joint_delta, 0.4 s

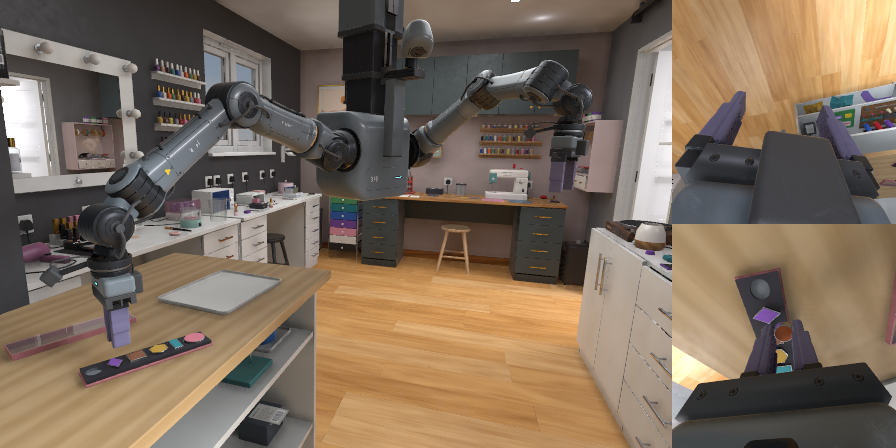R joints -18 113 -72 65 1 48 12, 110 -851 53, 0 1 -100, -100 7 1, 23. L joints 128 -6 -133 57 -74 56 145, 592 49 311, 0 0 -100, 0 -100 0, 94. Torso joints 558. Base. Camera 865 -1084 401, -67 72 -19, 73 68 2

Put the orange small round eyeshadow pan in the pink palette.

R277391742268454602474498 B500500500
